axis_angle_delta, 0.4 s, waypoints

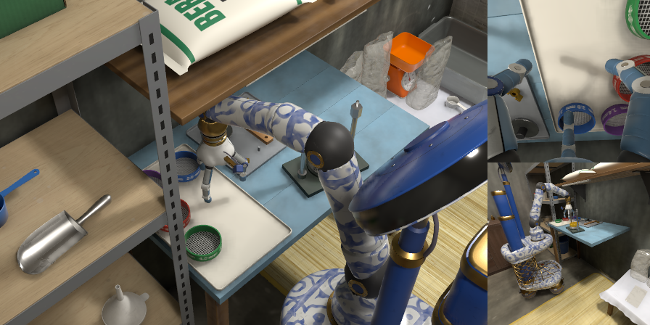R 510 18 832, -3 -1 -100, 63 78 -2, 108, tips 0 -62 147, 54 31 147, -54 31 147. Base. Camera -276 771 2091, 46 -49 -74, -74 -68 0

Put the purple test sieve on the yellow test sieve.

position: 13.8 9.6 -1.1; rotation: 0.11 -0.63 0.77 2.4; gripper: 10.9; index: 0.1 0.0 0.0; middle: 0.0 0.0 0.0
base: 0.0 0.0 0.0
